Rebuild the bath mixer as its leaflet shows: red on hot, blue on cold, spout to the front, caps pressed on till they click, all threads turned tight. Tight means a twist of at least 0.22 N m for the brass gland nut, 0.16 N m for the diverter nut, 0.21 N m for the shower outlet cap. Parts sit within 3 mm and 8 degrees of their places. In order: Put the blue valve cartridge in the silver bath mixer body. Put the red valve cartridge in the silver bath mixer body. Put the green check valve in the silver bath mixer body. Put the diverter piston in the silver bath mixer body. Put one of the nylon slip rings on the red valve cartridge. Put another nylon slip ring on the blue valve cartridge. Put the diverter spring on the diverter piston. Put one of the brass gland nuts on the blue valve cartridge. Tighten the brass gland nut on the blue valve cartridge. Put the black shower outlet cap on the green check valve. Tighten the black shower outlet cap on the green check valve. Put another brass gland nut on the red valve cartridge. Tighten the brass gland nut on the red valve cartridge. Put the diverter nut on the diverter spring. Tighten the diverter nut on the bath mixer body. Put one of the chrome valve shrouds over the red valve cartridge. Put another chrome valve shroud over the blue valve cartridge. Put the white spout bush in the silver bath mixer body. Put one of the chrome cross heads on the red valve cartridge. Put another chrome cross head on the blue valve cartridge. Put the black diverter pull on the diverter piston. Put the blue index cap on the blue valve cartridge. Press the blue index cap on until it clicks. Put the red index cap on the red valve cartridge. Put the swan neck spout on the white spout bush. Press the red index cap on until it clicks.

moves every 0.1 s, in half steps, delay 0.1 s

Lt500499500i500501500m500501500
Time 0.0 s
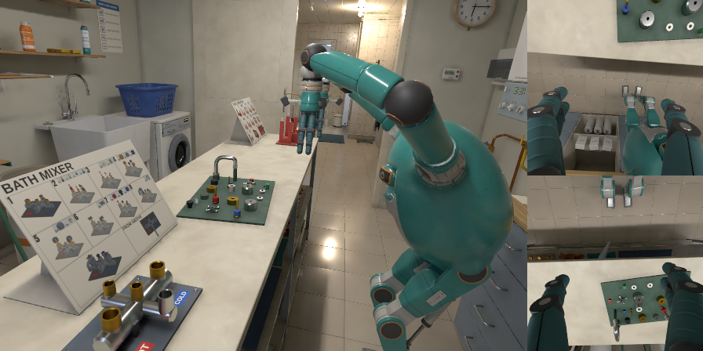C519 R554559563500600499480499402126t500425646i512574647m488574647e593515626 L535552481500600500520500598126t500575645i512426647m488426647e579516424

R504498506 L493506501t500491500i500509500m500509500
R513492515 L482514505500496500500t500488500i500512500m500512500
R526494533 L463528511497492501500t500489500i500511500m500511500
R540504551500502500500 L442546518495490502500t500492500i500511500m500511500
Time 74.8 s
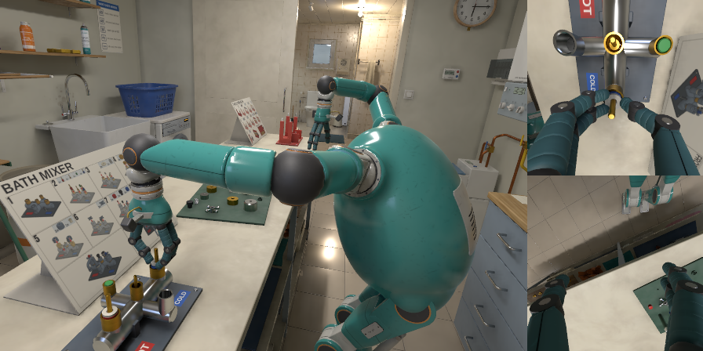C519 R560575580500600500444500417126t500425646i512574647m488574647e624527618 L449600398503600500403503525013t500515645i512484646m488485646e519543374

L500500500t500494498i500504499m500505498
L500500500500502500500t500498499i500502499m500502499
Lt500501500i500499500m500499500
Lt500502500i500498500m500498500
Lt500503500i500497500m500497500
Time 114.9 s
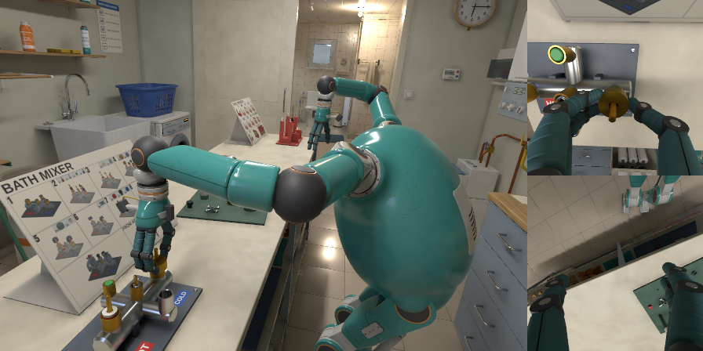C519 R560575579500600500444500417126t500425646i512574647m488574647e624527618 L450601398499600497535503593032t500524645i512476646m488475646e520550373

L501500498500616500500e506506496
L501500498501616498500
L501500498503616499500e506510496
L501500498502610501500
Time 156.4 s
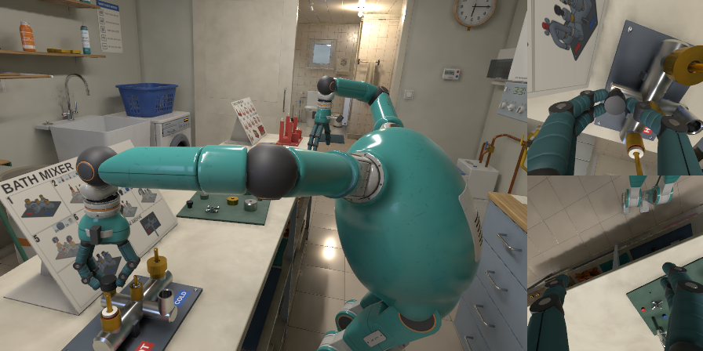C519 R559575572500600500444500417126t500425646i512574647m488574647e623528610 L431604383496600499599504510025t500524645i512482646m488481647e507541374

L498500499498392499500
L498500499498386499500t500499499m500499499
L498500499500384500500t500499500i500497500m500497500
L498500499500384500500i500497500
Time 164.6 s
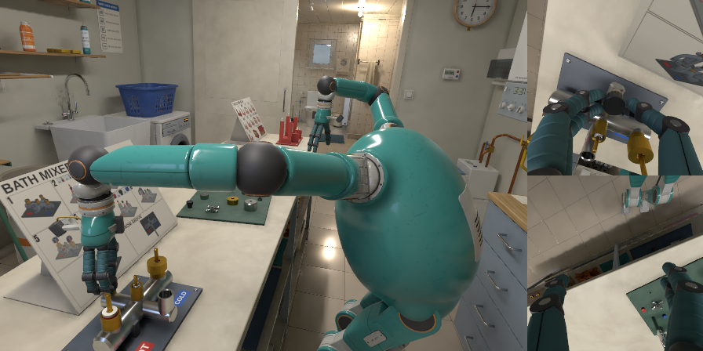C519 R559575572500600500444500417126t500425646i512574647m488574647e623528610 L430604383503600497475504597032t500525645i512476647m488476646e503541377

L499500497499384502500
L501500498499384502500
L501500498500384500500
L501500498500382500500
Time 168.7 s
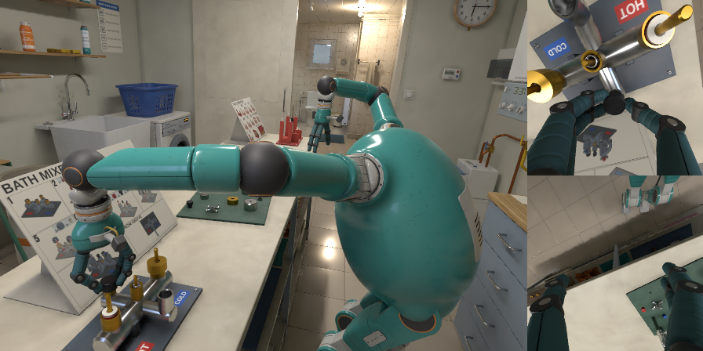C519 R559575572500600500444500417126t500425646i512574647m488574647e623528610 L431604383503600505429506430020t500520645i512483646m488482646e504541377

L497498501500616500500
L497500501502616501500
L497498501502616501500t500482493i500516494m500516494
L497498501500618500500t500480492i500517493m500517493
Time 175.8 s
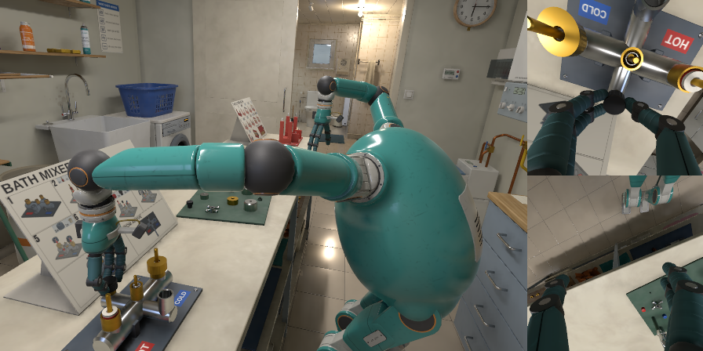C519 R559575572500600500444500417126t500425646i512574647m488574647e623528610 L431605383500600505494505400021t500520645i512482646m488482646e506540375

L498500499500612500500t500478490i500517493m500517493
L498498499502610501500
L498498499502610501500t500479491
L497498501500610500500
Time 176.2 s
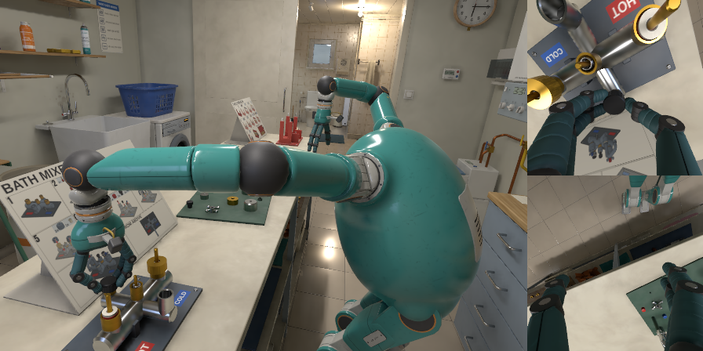C519 R559575572500600500444500417126t500425646i512574647m488574647e623528610 L431605383503600505423505437021t500520645i512482646m488482646e504541377

L497498501500610500500t500481492i500516494m500516494
L497498501500610500500t500479491i500518493m500517494
L497498501500610500500t500481492i500516494m500516494
L497498501502610501500t500480492m500517494
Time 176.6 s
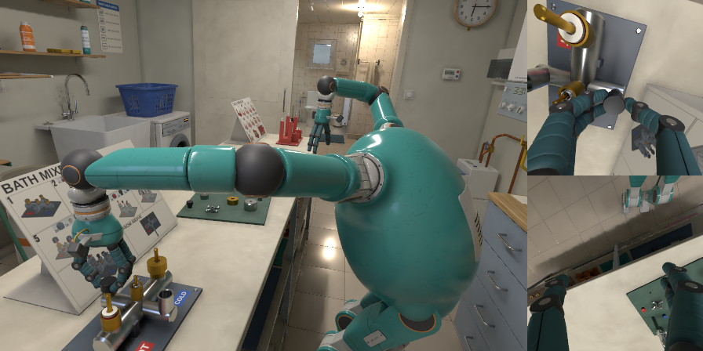C519 R559575572500600500444500417126t500425646i512574647m488574647e623528610 L430605383505600501401505513021t500520645i512482646m488482646e502542378

L497498501502604501500t500479491i500518493m500518493
L497498501499592502500
L498498499499556502500
L498498499
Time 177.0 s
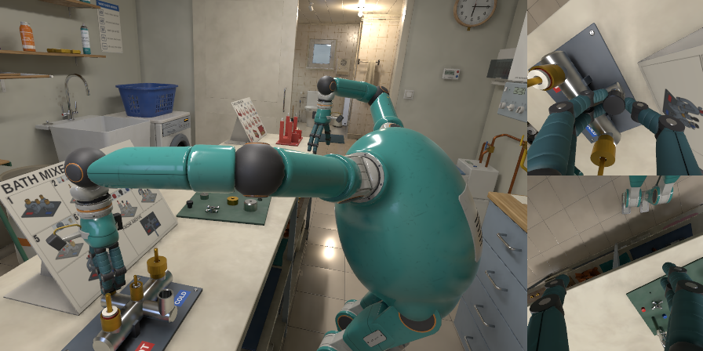C519 R559575572500600500444500417126t500425646i512574647m488574647e623528610 L430605383504600498433505574021t500520645i512482646m488482646e502542378

L498498499500504500500
hold
Lt500484494i500514495m500514495
Lt500494499i500505499m500505499
Lt500501500i500499500m500499500
L498500499502502501500t500502500i500498500m500498500
Lt500503499i500497499m500497499
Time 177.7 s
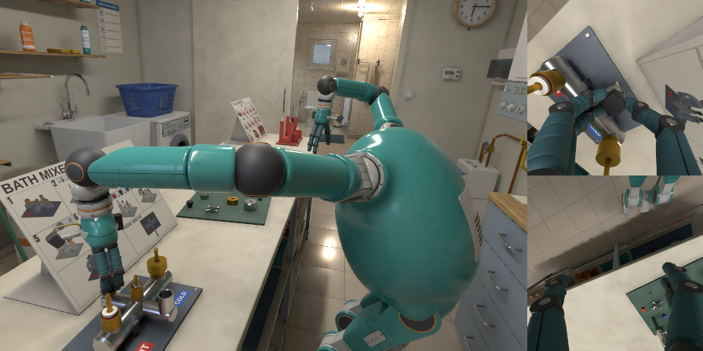C519 R559575572500600500444500417126t500425646i512574647m488574647e623528610 L430605383504600498435505576023t500521646i512481647m488481647e502542378

L498500499500502500500t500504499i500497499m500496499
L498498499t500512500i500488500m500487500
L500486500t500519500i500480500m500479500
L501474503500498500500m500483500
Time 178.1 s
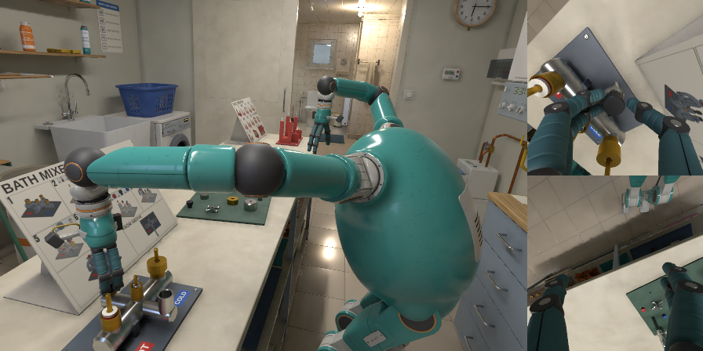C519 R559575572500600500444500417126t500425646i512574647m488574647e623528610 L430605383504600498436504577035t500527645i512476646m488475646e502542378

L503466508500500500500t500509500m500491500
L503464517500504500500
L506476543500512500500
L509490571500520500500
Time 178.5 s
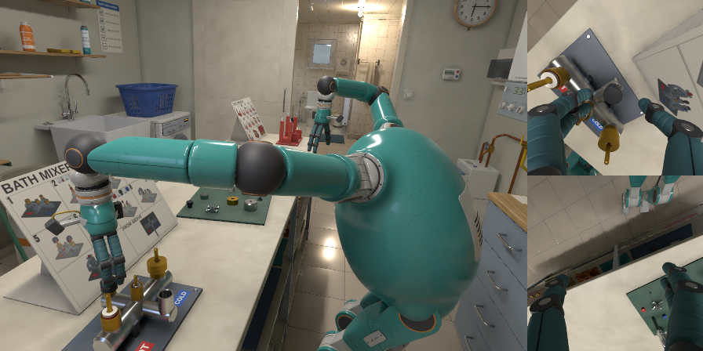C519 R559575572500600500444500417126t500425646i512574647m488574647e623528610 L430598385504600498437504577066t500542645i512459646m488459647e503541378

L512498597500526500500
L514500612500530500500
L513502618503532499500
L513504618503532499500
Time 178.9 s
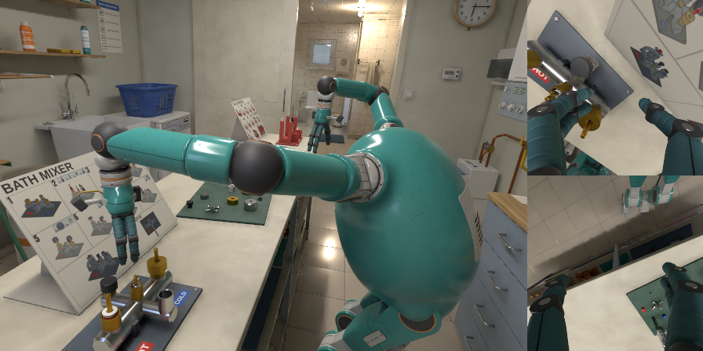C519 R559575572500600500444500417126t500425646i512574647m488574647e623528610 L433597404503600497452504588066t500542645i512459646m488459647e501541379

L514504621501530498500
L517504620501532498500
L520504617502532501500e463514540
L525504617502532501500e463512544
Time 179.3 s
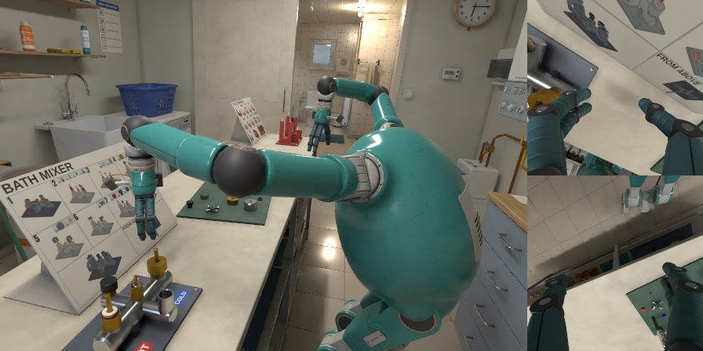C519 R559575572500600500444500417126t500425646i512574647m488574647e623528610 L436597430503600497474504597066t500542645i512459646m488459647e494545386

L530502615502532501500e464512547
L537502614503532499500
L545504612503532499500
L551504610502532501500
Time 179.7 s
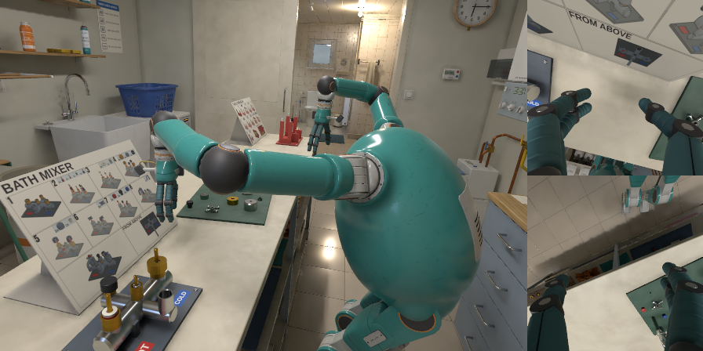C519 R559575572500600500444500417126t500425646i512574647m488574647e623528610 L443598455502600497498503600066t500542645i512459646m488459647e486548396

L554502607502532501500
L555502605501532498500
L556504603501532498500
L557504606502530501500e475506582
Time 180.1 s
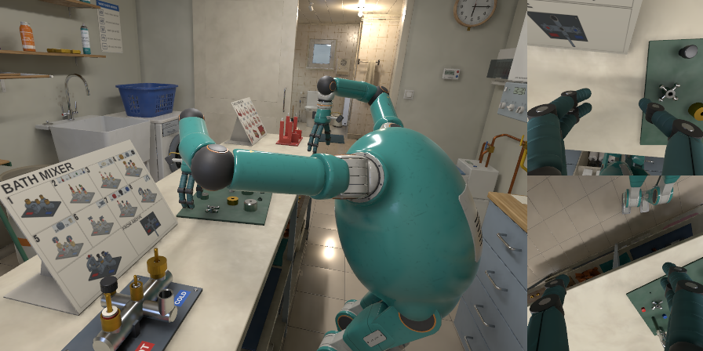C519 R559575572500600500444500417126t500425646i512574647m488574647e623528610 L455598478501600498522502598066t500542645i512459646m488459647e479552409

L555508605502530501500
L553514606502532501500
L551524605502532501500
L547530603502530501500
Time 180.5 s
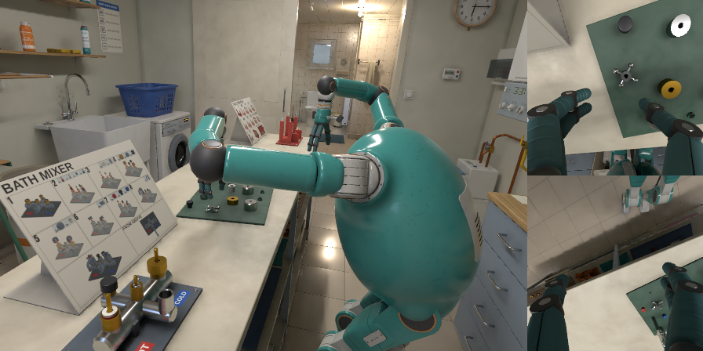C519 R559575572500600500444500417126t500425646i512574647m488574647e623528610 L467600501500600498544502590066t500542645i512459646m488459647e474554428

L539538593502528501500
L530540579502524501500
L521530557502516501500
L512518535502510501500
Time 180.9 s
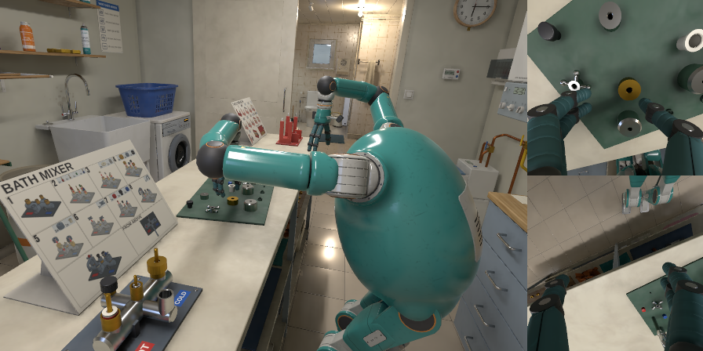C519 R559575572500600500444500417126t500425646i512574647m488574647e623528610 L476608521499600499562502579066t500542645i512459646m488459647e474559447

L504510515
hold
hold
hold
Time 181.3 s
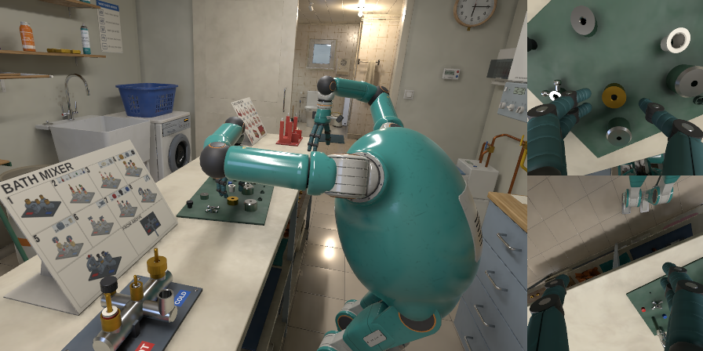C519 R559575572500600500444500417126t500425646i512574647m488574647e623528610 L477610526499600499565501576066t500542645i512459646m488459647e474560451

hold
L501506498t500496500i500504500m500504500
L504514497498500499500t500495500i500505500m500505500
L504526495t500495500i500505500m500505500
L504532495t500495500i500505500m500505500
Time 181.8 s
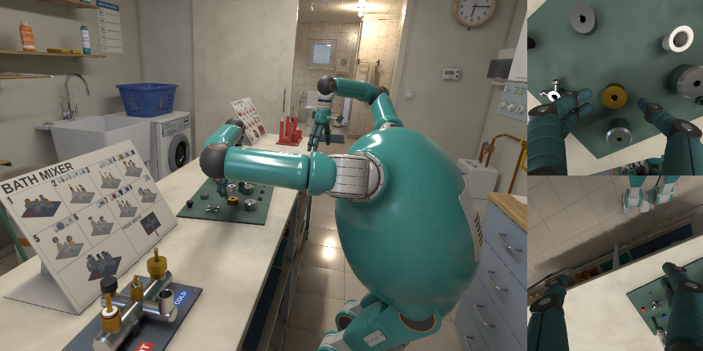C519 R559575572500600500444500417126t500425646i512574647m488574647e623528610 L477612525499600499565502576061t500540645i512462646m488461647e474561451

L502528496t500495500i500505500m500505500
L500518500500502500500t500495500i500505500m500505500
L500510500t500495500i500505500m500505500
Lt500495500i500505500m500505500
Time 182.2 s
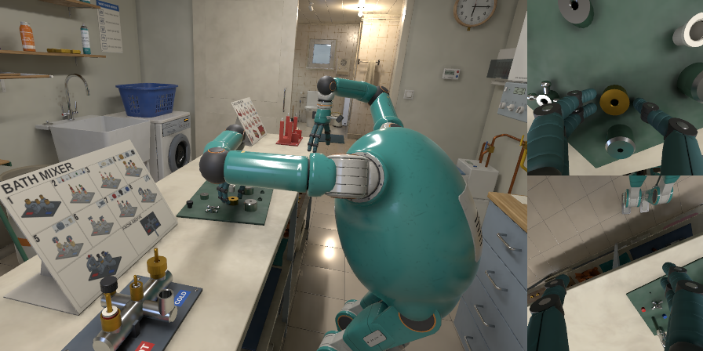C519 R559575572500600500444500417126t500425646i512574647m488574647e623528610 L478617525499600499566502575050t500534645i512467646m488467647e474564451

Lt500495500i500505500m500505500
Lt500495500i500505500m500505500
Lt500495500i500504500m500505500
Lt500495500i500504500m500505500
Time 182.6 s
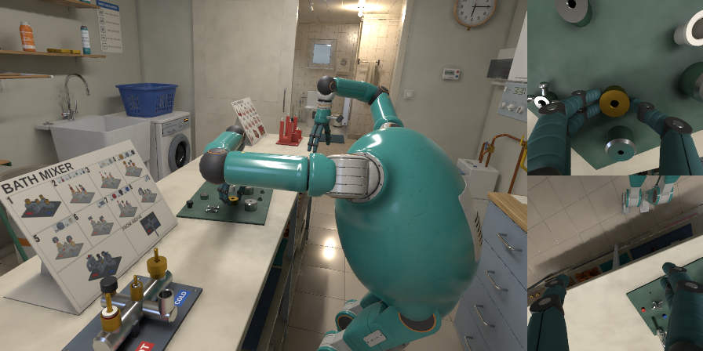C519 R559575572500600500444500417126t500425646i512574647m488574647e623528610 L478618525499600498566502575038t500528645i512473646m488473647e474564451

Lt500501500i500499500m500505500
L500498500t500496499i500503500m500503499
L500492500t500487496i500509498m500509497
L500482500t500478492i500515495m500514495
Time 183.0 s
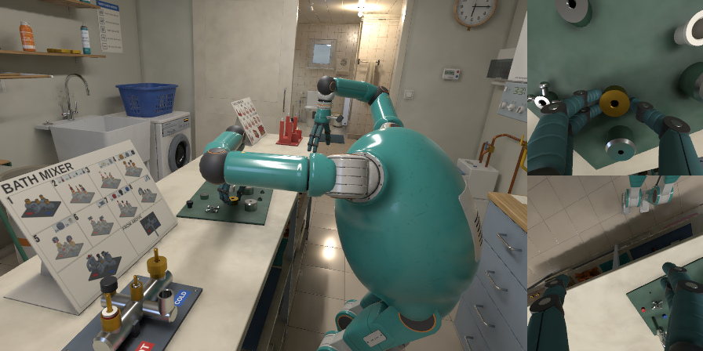C519 R559575572500600500444500417126t500425646i512574647m488574647e623528610 L478617525499600498566502575035t500527646i512474647m488476647e474564451

L500466500t500483494i500511496m500512496
L500456500i500513496m500513496
L499460502t500482494i500514496m500514496
L500472500t500480493i500515496m500516495
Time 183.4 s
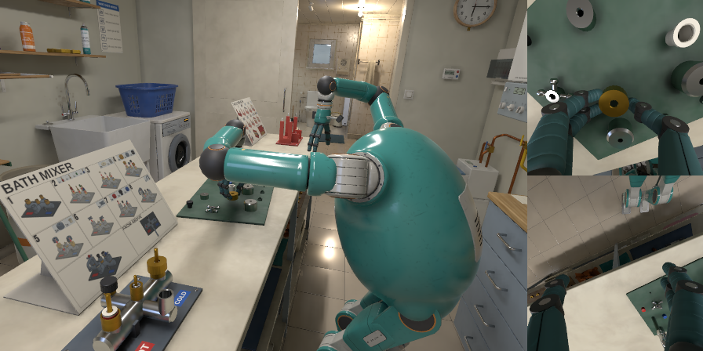C519 R559575572500600500444500417126t500425646i512574647m488574647e623528610 L478611525499600499566502575032t500524645i512475646m488476646e474561451

L500486500t500478492i500517495m500518494
hold
hold
hold
hold
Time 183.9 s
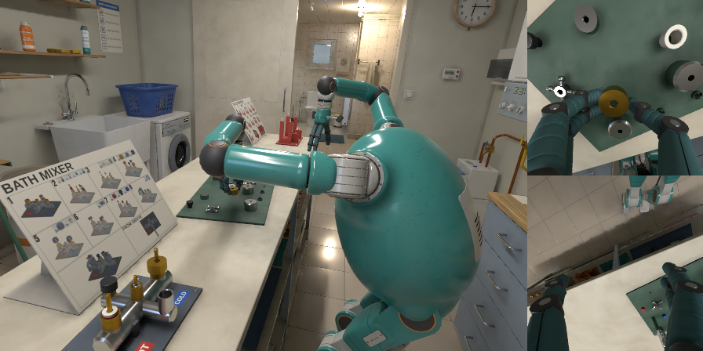C519 R559575572500600500444500417126t500425646i512574647m488574647e623528610 L478608525499600498566502575031t500524645i512475646m488476646e474559451

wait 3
L498496490500492500500
L495490478500484500500
L490482457500468500500
L486476437500452500500
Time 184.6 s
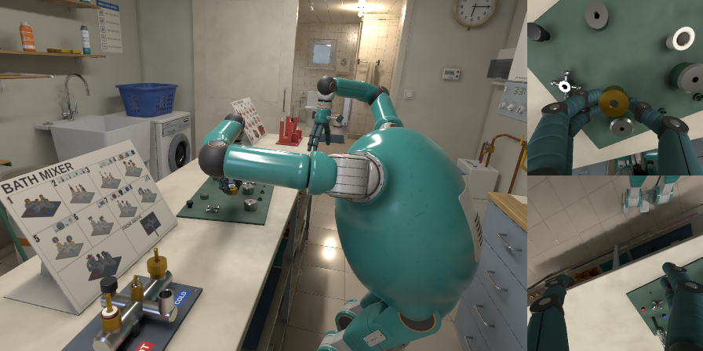C519 R559575572500600500444500417126t500425646i512574647m488574647e623528610 L477606521499600498559502580031t500524645i512475646m488476646e474559449

L484476423500438500500
L482480418500430500500e500480418
L482484415501426498500e506480411
L482484415501426498500e511480414
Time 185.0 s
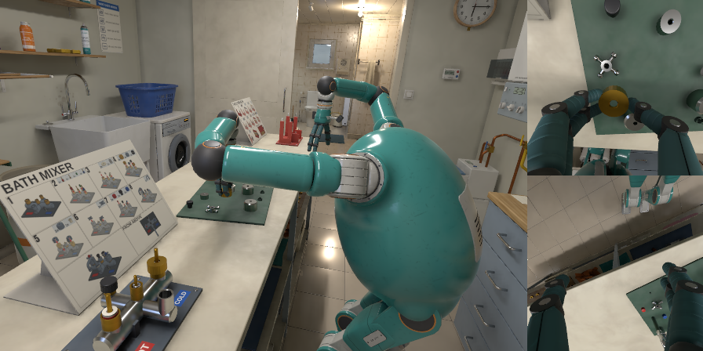C519 R559575572500600500444500417126t500425646i512574647m488574647e623528610 L473602505500600499516501599031t500524645i512475646m488476646e473556434

L481484412498424499500
L482484415498424499500
L482484415500426500500
L482484415500426500500
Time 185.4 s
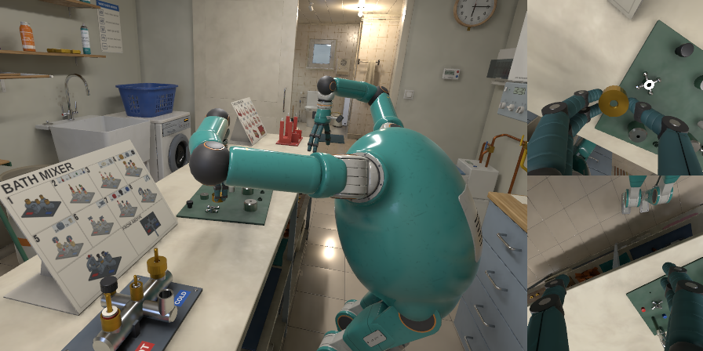C519 R559575572500600500444500417126t500425646i512574647m488574647e623528610 L469599486501600499460501592031t500524645i512475646m488476646e477551415

L482484415498426499500
L482484415498426499500
L482484415500426500500
L482486413500426500500
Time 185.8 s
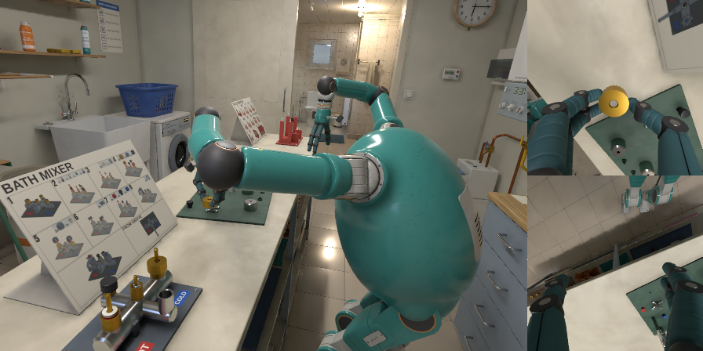C519 R559575572500600500444500417126t500425646i512574647m488574647e623528610 L465595468502600500418501557031t500524645i512475646m488476646e484547398

L481484412500426500500
L482484415498426499500
L482484415498426499500
L482484415500426500500
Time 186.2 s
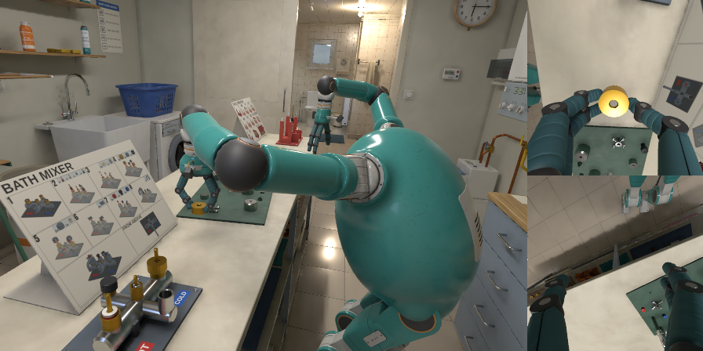C519 R559575572500600500444500417126t500425646i512574647m488574647e623528610 L461592449502600501400502504031t500524645i512475646m488476646e495542385

L482484415500426500500
L482484413500424500500
L482484415500426500500
L482484415500426500500
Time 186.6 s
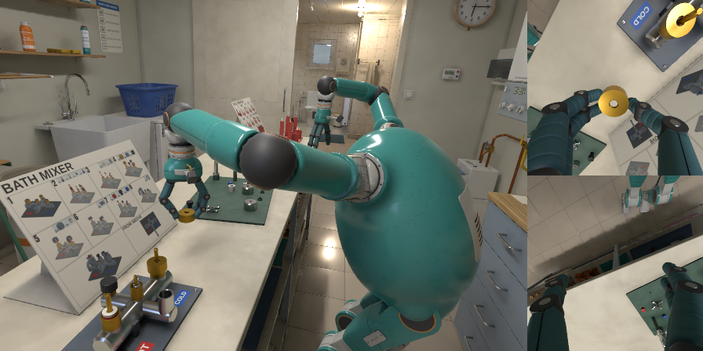C519 R559575572500600500444500417126t500425646i512574647m488574647e623528610 L457589431501600502413502450031t500524645i512475646m488476646e507537376

L482484415498426499500e537490478
L482484413498426499500e531494482
L480484414500426500500e529492485
L482486413500426500500e527490491
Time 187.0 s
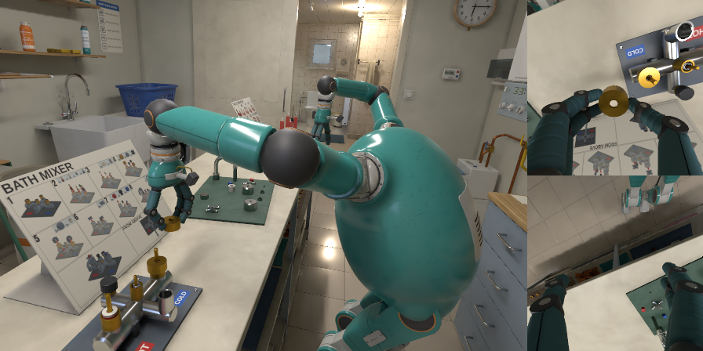C519 R559575572500600500444500417126t500425646i512574647m488574647e623528610 L453585412500600503453503412031t500524645i512475646m488476646e515534371

L482484415500426500500e521492493
L482484415500426500500
L482484415500426500500
L483486416498426499500
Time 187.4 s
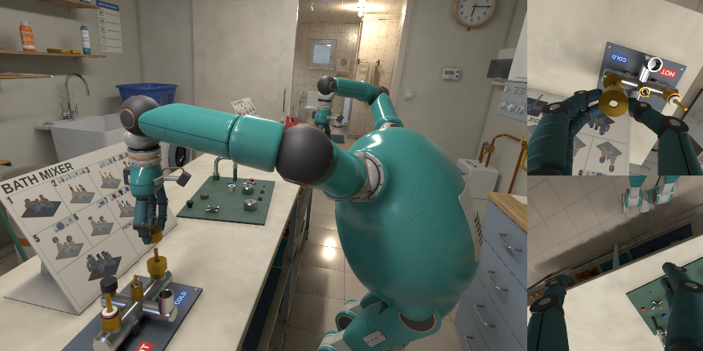C519 R559575572500600500444500417126t500425646i512574647m488574647e623528610 L448582394499600504507504400031t500524645i512475646m488476646e520532370

L482484415498426499500
L482484415500426500500
L482490415500426500500
L482496415500426500500e478512505
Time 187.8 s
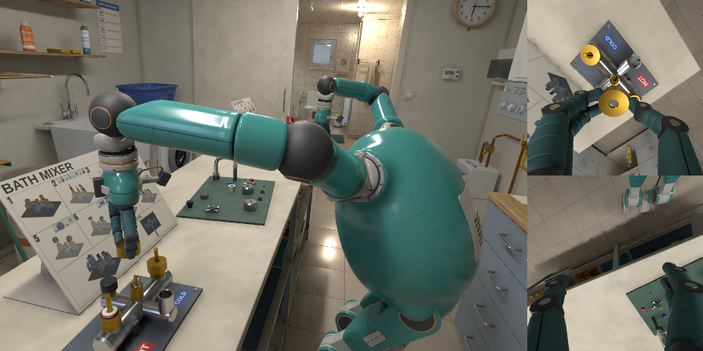C519 R559575572500600500444500417126t500425646i512574647m488574647e623528610 L444579375498600503559504419031t500524645i512475646m488476646e520531370

L483504421498434499500
L485512430498444499500
L489514450498460499500
L494512471500476500500
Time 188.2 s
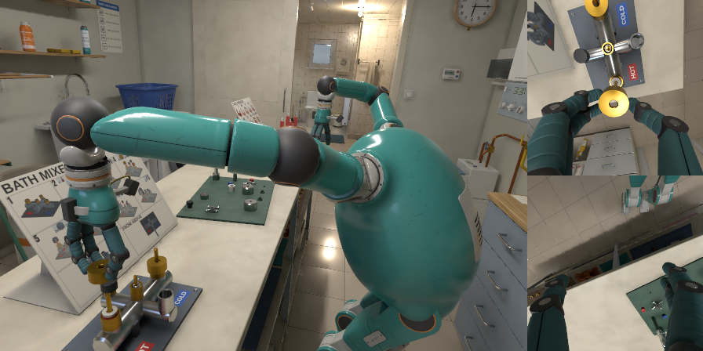C519 R559575572500600500444500417126t500425646i512574647m488574647e623528610 L441581359498600502589503455031t500524645i512475646m488476646e515534372

L497506487499490502500
hold
L500500500
hold
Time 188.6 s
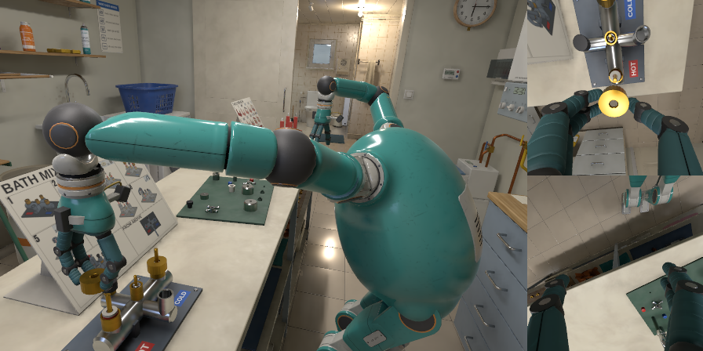C519 R559575572500600500444500417126t500425646i512574647m488574647e623528610 L440582356498600502592503461031t500524645i512475646m488476646e514534372

L502500501
L503504508
L505512516
L507524521502500501500
L510532521
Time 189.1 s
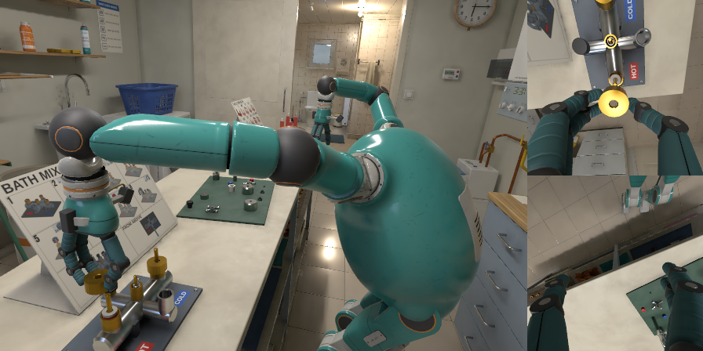C519 R559575572500600500444500417126t500425646i512574647m488574647e623528610 L441584359498600502592503461031t500524645i512475646m488476646e515534372

L506530514
L502524505
L500526500501500498500
L500534500
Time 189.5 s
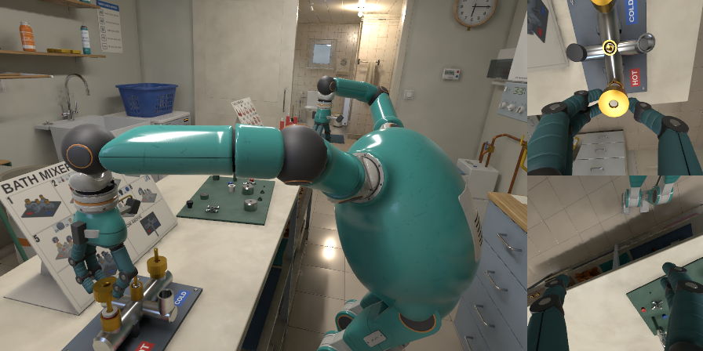C519 R559575572500600500444500417126t500425646i512574647m488574647e623528610 L442590361497600503592503461031t500524645i512475646m488476646e518533371

L500540500
L501542498
L501534498
L500522500
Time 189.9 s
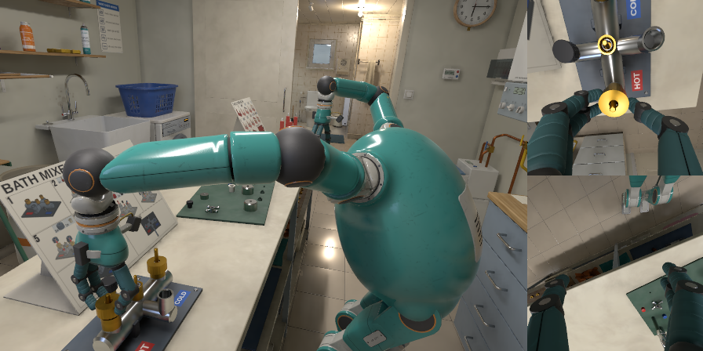C519 R559575572500600500444500417126t500425646i512574647m488574647e623528610 L442599361498600503592503461031t500524645i512475646m488476646e517533371

L500510500
hold
hold
L500504500500532500500
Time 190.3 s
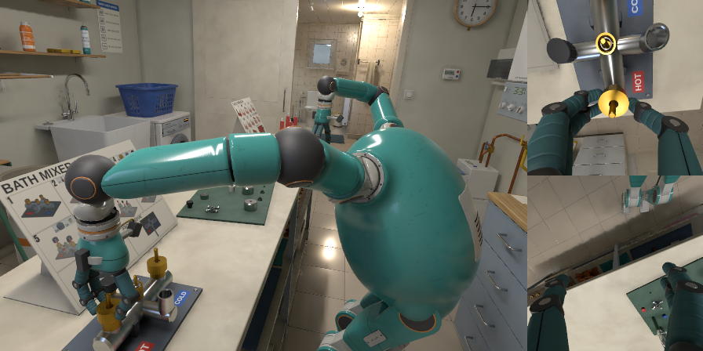C519 R559575572500600500444500417126t500425646i512574647m488574647e623528610 L442601361498600503592503461031t500524645i512475646m488476646e517533371

L498504499500566500500
L498502499500590500500
L498502499500604500500e492512498
L498504499500612500500
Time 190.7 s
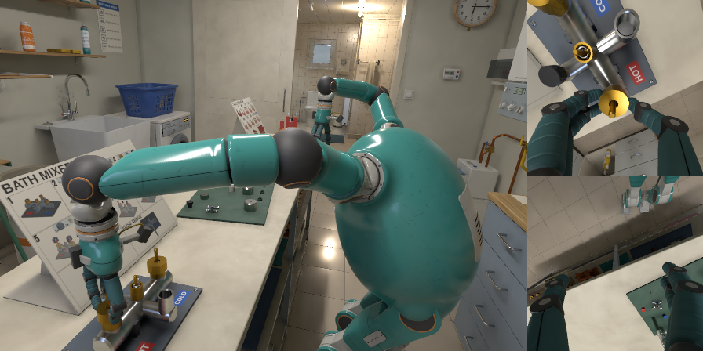C519 R559575572500600500444500417126t500425646i512574647m488574647e623528610 L442601361499600504562504421031t500524645i512475646m488476646e516534371

L498504499500612500500
L498502499500612500500
L498502499501612498500
L497504501500612500500
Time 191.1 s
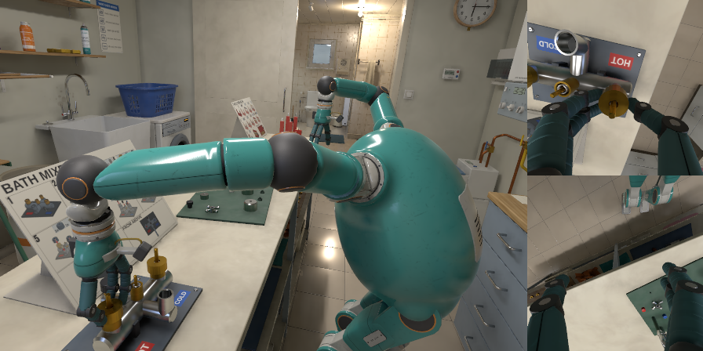C519 R559575572500600500444500417126t500425646i512574647m488574647e623528610 L442601361502600504484504401031t500524645i512475646m488476646e515536371

L497502501500612500500
L499502502500612500500
L499502502500612500500e499508497
L499502502500612500500
